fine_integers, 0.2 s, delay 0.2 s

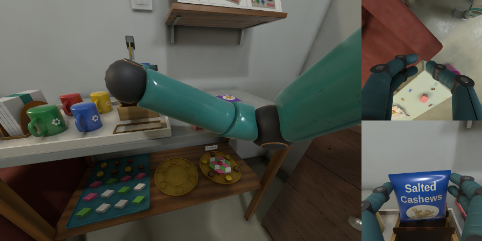R 609 -229 148, 91 -42 -2, -42 -91 -1, 92, tips 0 -57 146, 12 53 147, -12 53 147. L 419 401 206, 1 0 -100, -97 -24 -1, 13, tips 0 16 146, 12 -14 147, -12 -14 147. Base. Head -40 28. Camera 170 -59 192, 68 -57 -47, -64 -77 0
60908,-22913,14772,19994,-4556,19701,9237,0,-5671,14566,1151,5261,14663,-1152,5291,14676,41927,40063,20599,-24661,19307,-99,1265,0,1556,14565,1152,-1434,14699,-1151,-1405,14659,0,0,0,-6997,4891

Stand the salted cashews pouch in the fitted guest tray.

60883,-22981,11201,19992,-4553,19702,7790,0,-4114,14607,1151,3979,14670,-1151,4119,14686,41940,40055,20603,-24662,19307,-100,1287,0,1567,14563,1151,-1445,14695,-1151,-1417,14655,2,2,-1,-6992,4891
